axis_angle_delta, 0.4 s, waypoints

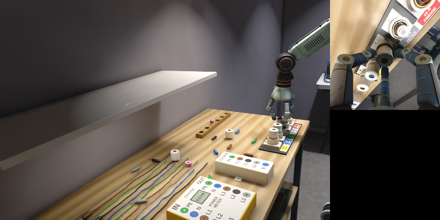R 345 100 90, 1 0 -100, -100 -4 -1, 43, tips 0 -29 147, 26 15 146, -25 14 146. Base. Camera 100 1254 514, 59 -75 -30, -80 -60 -9

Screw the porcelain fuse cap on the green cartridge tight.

position: 0.0 0.0 0.0; rotation: 0.00 0.00 -1.00 2.7; gripper: 3.2; thumb: 0.0 0.7 0.0; index: -0.4 -0.2 0.0; middle: 0.4 -0.2 0.0
base: 0.0 0.0 0.0
